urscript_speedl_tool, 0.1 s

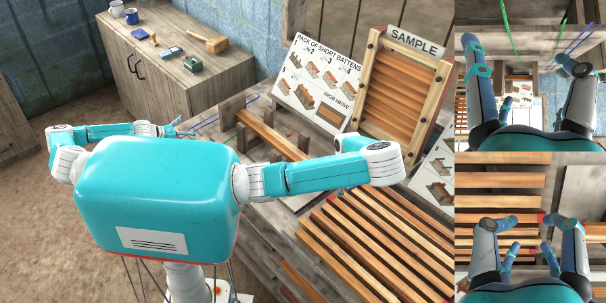R 322 1124 912, 0 100 0, 13 0 99, 57, tips 0 -35 123, 35 0 123, 0 35 123, -35 0 123. L -252 1162 1240, 61 64 46, -79 54 30, 100, tips 0 57 123, 90 0 114, 0 -57 123, -90 0 114. Base. Camera 2093, -4 71 70, 100 6 0

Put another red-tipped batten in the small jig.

speedl(in_tool([-0.136, -0.238, 0.061, 0.00, 0.00, 0.00]), a=5) # right
rq_move(140) # right
set_thumb([0.000, 0.000, 0.000]) # right
set_index([0.000, 0.000, 0.000]) # right
set_middle([0.000, 0.000, 0.000]) # right
set_ring([0.000, 0.000, 0.000]) # right
speedl(in_tool([0.000, 0.000, 0.000, 0.00, 0.00, 0.00]), a=5) # left
rq_move(53) # left
set_thumb([0.000, 0.000, 0.000]) # left
set_index([0.000, 0.000, 0.000]) # left
set_middle([0.000, 0.000, 0.000]) # left
set_ring([0.000, 0.000, 0.000]) # left
set_base([0.000, 0.000, 0.00])
